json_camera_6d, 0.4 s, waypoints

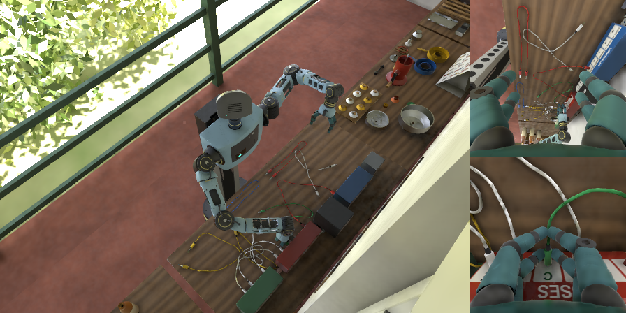R 260 445 1774, 5 53 84, 70 -62 35, 0, tips 19 -6 131, 19 6 131, -19 11 131, -19 -11 130. L 472 -171 1801, -11 70 71, 82 46 -33, 88, tips 19 52 131, 19 -52 131, -19 -52 131, -19 52 131. Base. Camera 2594, -5 -53 -85
{"right": {"position": [0.260, 0.445, 1.774], "rotation": [-0.715, -0.572, 0.402, 0.697, -0.624, 0.354], "gripper": 0.000, "thumb": [0.019, -0.006, 0.131], "index": [0.019, 0.006, 0.131], "middle": [-0.019, 0.011, 0.131], "ring": [-0.019, -0.011, 0.130]}, "left": {"position": [0.472, -0.171, 1.801], "rotation": [0.555, -0.548, 0.625, 0.825, 0.459, -0.330], "gripper": 0.088, "thumb": [0.019, 0.052, 0.131], "index": [0.019, -0.052, 0.131], "middle": [-0.019, -0.052, 0.131], "ring": [-0.019, 0.052, 0.131]}, "base": [0.000, 0.000, 0.000]}

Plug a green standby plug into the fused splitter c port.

{"right": {"position": [0.265, 0.448, 1.771], "rotation": [-0.715, -0.571, 0.402, 0.697, -0.624, 0.354], "gripper": 0.000, "thumb": [0.019, 0.018, 0.116], "index": [0.019, -0.027, 0.107], "middle": [-0.019, -0.021, 0.110], "ring": [-0.019, 0.021, 0.110]}, "left": {"position": [0.472, -0.171, 1.801], "rotation": [0.555, -0.549, 0.625, 0.825, 0.459, -0.330], "gripper": 0.088, "thumb": [0.019, 0.052, 0.132], "index": [0.019, -0.052, 0.131], "middle": [-0.019, -0.052, 0.131], "ring": [-0.019, 0.052, 0.131]}, "base": [0.000, 0.000, 0.000]}
